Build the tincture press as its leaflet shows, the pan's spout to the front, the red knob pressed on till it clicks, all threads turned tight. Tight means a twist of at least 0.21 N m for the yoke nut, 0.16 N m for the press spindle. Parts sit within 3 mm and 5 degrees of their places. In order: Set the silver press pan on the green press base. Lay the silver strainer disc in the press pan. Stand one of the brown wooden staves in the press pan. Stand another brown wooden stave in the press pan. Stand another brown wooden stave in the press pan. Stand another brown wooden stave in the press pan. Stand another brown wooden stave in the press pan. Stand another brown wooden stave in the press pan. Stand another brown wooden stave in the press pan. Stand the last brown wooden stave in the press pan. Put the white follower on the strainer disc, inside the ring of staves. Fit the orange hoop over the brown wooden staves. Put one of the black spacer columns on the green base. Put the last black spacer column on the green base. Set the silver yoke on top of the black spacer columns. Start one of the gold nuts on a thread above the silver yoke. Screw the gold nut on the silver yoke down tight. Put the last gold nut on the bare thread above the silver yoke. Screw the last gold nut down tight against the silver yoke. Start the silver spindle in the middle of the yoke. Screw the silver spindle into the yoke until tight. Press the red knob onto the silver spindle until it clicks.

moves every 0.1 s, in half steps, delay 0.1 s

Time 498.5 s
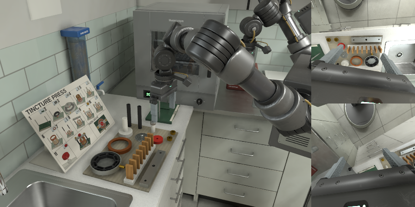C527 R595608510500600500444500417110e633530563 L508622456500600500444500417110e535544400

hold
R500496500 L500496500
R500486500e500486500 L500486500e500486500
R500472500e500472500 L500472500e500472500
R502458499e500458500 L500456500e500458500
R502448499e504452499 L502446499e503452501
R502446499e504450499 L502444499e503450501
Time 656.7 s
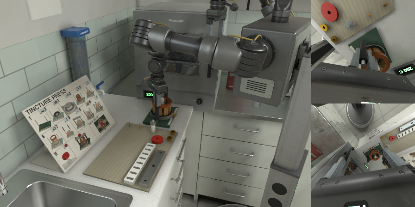C527 R568573546500600500440500420110e608495597 L502659544500600500453500588019e490558493

L502516499
L502506499500500500517
hold
hold
hold
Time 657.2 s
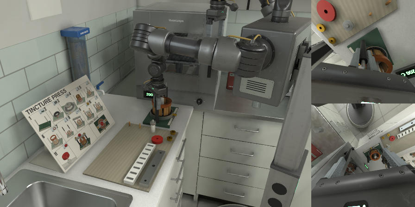C527 R568573546500600500440500420110e608495597 L503663544500600500453500588023e490561493

hold
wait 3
L500476500
L500450500
L500424500e502442489
L501418497500500500514e504438488
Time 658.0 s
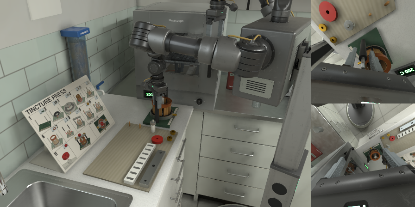C527 R568573546500600500440500420110e608495597 L502659544500600500453500588036e490558492

L501414497e505438485
L501418496500498500500e507442483
L501434478498494501500
L498452458498490501500
L496474436499486498500
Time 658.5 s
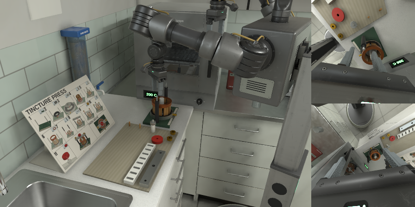C527 R568573546500600500440500420110e608495597 L503639542500600501452499588050e491543488

L495494423499484498500
L495512417500480500500
L497524416500480500500
L497532420500482500500
L497536422500482500500e485518435
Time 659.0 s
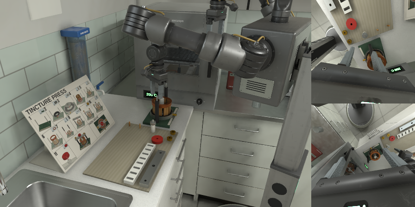C527 R568573545500600500440500420110e608495597 L502638524500600501439499580050e486543471

L498538424498482501500e486522439
L497538422497482499500e488528436
L497538422499482498500e490530431
L495536423500482500500
L497538422500482500500
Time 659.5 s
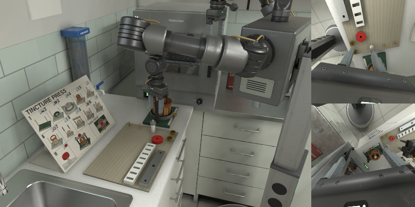C527 R568573546500600500440500420110e608494597 L501647505500600500428500569050e483549454

L495538423500482500500
L496538425500482500500
L498538424500482500500
L497538422500482500500e513544419
L497538422500482500500e517544413
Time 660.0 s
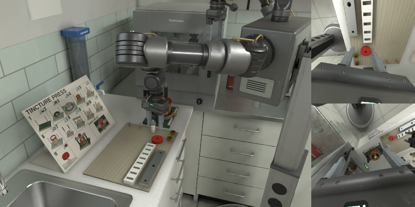C527 R568573546500600500440500420110e607494597 L500657486500600500418500557050e483557436

L497536422500482500500e522540420
L495536423498482501500
L497538422498482501500
L496538425500482500500e538536416
L498540430500482500500e537536421
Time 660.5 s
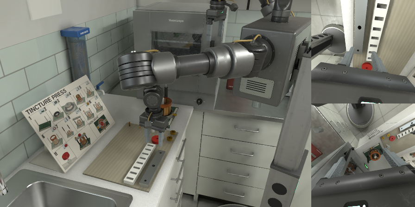C527 R568573546500600500440500420110e608495597 L499666467500600500410500544050e488566416

L496540437500486500500
L497538456500490500500
L499536475500494500500
L499522492
hold
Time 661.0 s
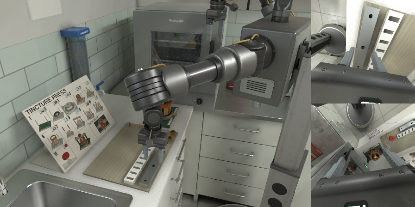C527 R568573545500600500440500420110e608494597 L498676454501600500406500534050e495573403

hold
hold
L502500499
hold
hold
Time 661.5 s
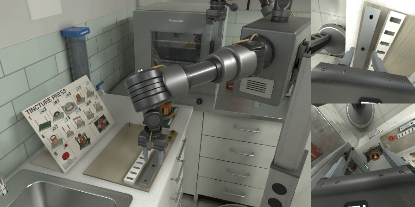C527 R568573546500600500440500420110e608494597 L498677453500600500406500534050e495574402

L501500502
hold
L503500501
hold
hold
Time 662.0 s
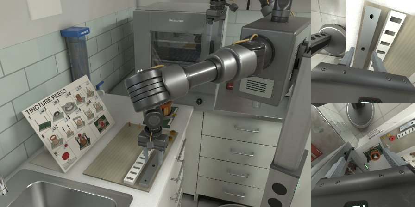C527 R568573546500600500440500420110e608494597 L499677454500600500406500534050e495574403

hold
L501520502
L503540501
L502548499
L500540500
L500522500
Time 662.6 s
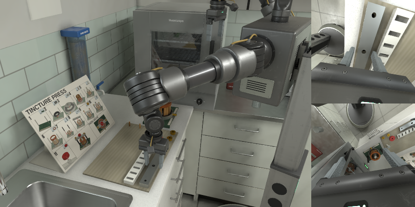C527 R568573546500600500440500420110e608494597 L499683454501600500406501534050e494577405

hold
hold
hold
L501500502500500500460
L499500503500500500460
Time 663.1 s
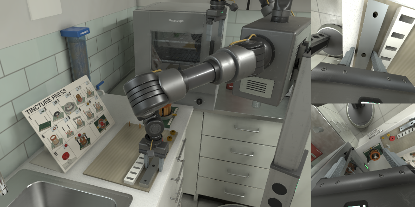C527 R568573546500600500440500420110e608494597 L499686454500600500406500534050e494578405

L498500501500500500460
L500500500500500500460
L502500499500500500490
L502500499500500500490
L502500499500500500490
hold
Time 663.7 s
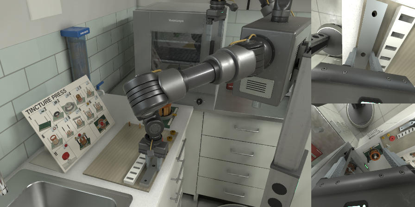C527 R568573546500600500440500420110e608494597 L499686454500600500406500534036e494578406

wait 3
L500476500
L501450502
L502428516
L508422533
L515428565
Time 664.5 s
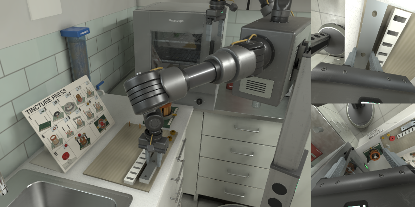C527 R568573545500600500440500420110e608494597 L499679454500600500406500534036e495575404

L520438591
L522446609500498500500e447472613
L521448611
L523450611
L524448608500500500500
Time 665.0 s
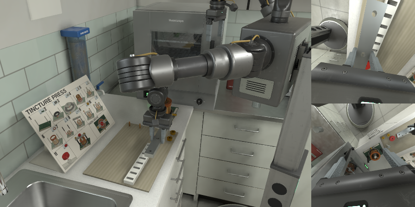C527 R568573546500600500440500420110e608495596 L503664475500600500405500533036e486568423

L524448608
L522448609e492448624
L519450610500498500500e503436625
L517448611e511438617
L516450609e517452605
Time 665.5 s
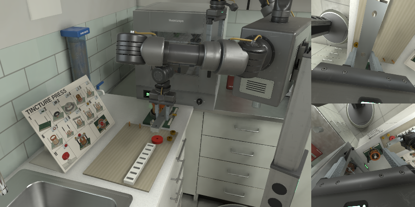C527 R568573545500600500440500420110e608495596 L508652502500600500405500532036e482557454

L516448609e520460595
L514450608e525464591
L510452609502498499500e533458590
L507464614e540456594
L504478618e546470598
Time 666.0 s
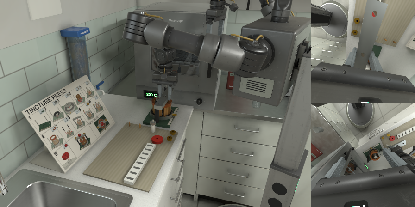C527 R568573546500600500440500420110e608494597 L512640529500600500405500531036e487547479

L499490620501498502500e546492598
L494494619e547504594
L487502605e545510582
L484510585
L484518555
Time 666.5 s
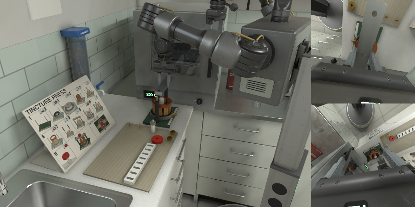C527 R568573546500600500440500420110e608494597 L511637558500600499405500530036e499544502

L491522529
L495518508
hold
hold
hold
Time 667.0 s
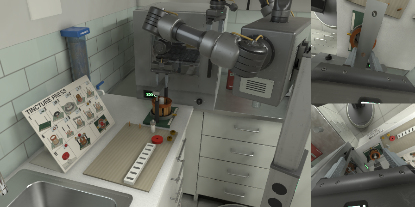C527 R568573546500600500440500420110e608495597 L509642566500600500405500530036e502548509

hold
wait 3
L499496498
hold
hold
hold
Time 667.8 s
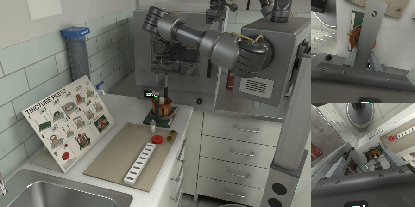C527 R568573546500600500440500420110e608495597 L509642565500600500405500530036e502548509

L502506499
L504516499
L504522499
L502518499
L500510500
L500502500
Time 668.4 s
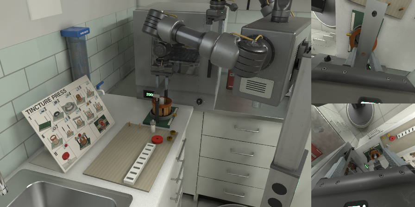C527 R568573546500600500440500420110e608495597 L509646565500600500404500530036e502551509

hold
hold
L502508499
L502522499
L502530499
L501528497498500501490
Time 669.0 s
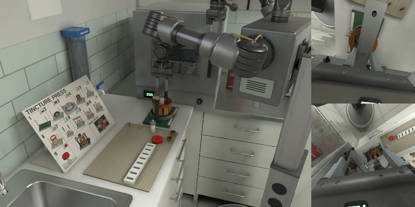C527 R568573546500600500440500420110e608495597 L509648565500600501404500530035e501553510

L500516500500500500490
L500506500500500500514
hold
hold
hold
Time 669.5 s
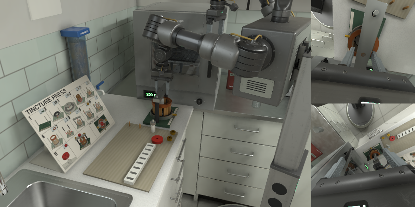C527 R568573546500600500440500420110e608495597 L509652565500600500404500530050e502556511

hold
hold
hold
L502476499
L503454497500500500494
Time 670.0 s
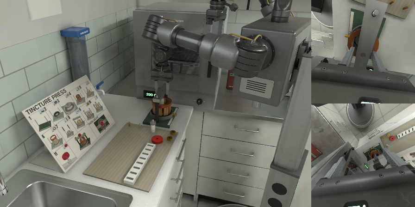C527 R568573546500600500440500420110e608495597 L509652565500600500404500530050e502556510

L507438489e499452485
L516444475e493452475
L531464450e482466462
L543486425e472482451
L549500408499498498500
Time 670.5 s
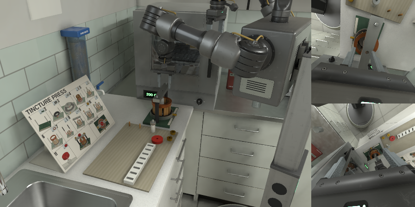C527 R568573546500600500440500420110e608495597 L513641558499600500404499530044e500547505

L549506399
L541526407
L532550418
L523576428
L515590437500498500500e481562482
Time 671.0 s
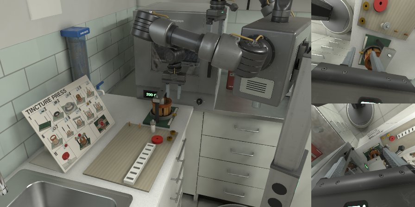C527 R568573545500600500440500420110e608495597 L523647536500600500404500529044e492549493

L507598438e482570479
L501596438
L494586443
L489574453
L488556466
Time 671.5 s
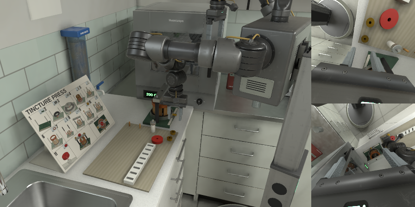C527 R568573546500600500440500420110e608494597 L524670522500600500404500528044e487567486

L490540478
L494520489
hold
hold
hold
L503520501
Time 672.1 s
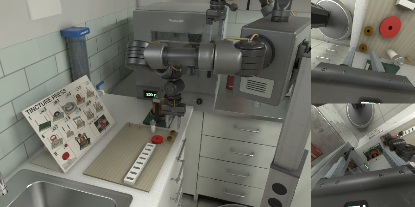C527 R568573546500600500440500420110e608494597 L522677518500600500404500528044e486574481

L503540501
L503548501
L500538500500498500500
L500524500
hold
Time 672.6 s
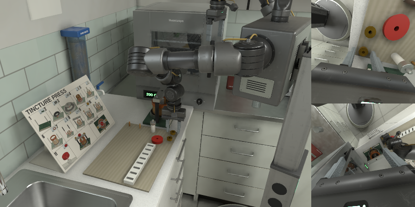C527 R568573546500600500440500420110e608494597 L522684518500600500404500528044e487581482

hold
hold
L500498500500500500474
hold
L500500500
hold
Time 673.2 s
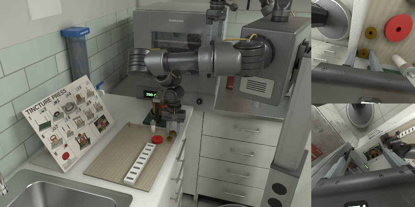C527 R568573546500600500440500420110e608494597 L522685518500600500404500527029e487582482

hold
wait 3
L501478502
L498454505500496500500e496456506
L490430512500488500500
L484420521498478501500
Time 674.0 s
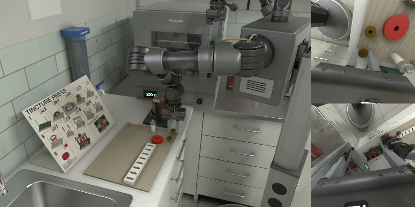C527 R568573546500600500440500420110e608495597 L522681518500600501404500526027e486578482

L476408532498470501500
L471404538500464500500
L467404539500460500500
L467404539499460498500
L469410539499460498500e510432503
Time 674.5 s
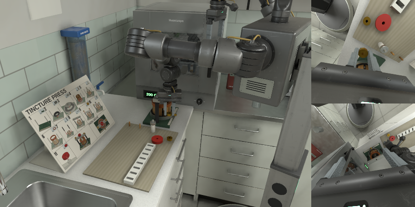C527 R568573546500600500440500420110e608495597 L516660526500600500400500501027e486561482

L471422538500462500500
L471438538500462500500
L469456539500462500500
L469472539500462500500
L471484536501464502500
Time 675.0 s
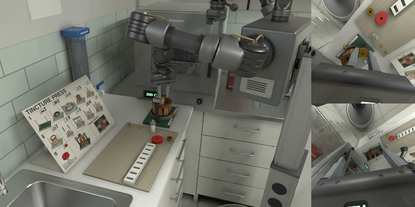C527 R568573546500600500440500420110e607494597 L509642535501600500405501468027e488549483

L474494533501470502500
L480500526500474500500
L486504520500480500500
L490504512500486500500
L494504506
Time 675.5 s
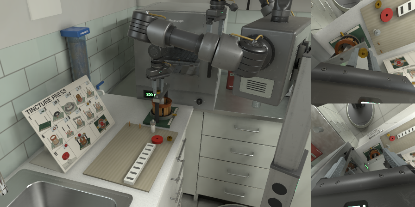C527 R568573546500600500440500420110e608494597 L503640543500600500416500445027e490549487

L499502503500498500500
hold
hold
L502506499
L503514501
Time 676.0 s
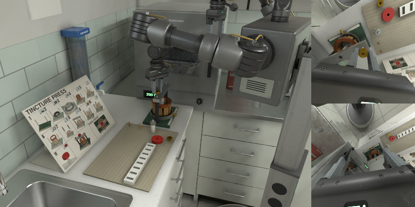C527 R568573546500600500440500420110e608494597 L502641544500600500418500443027e490550488

L502520499
L500518500
hold
hold
hold
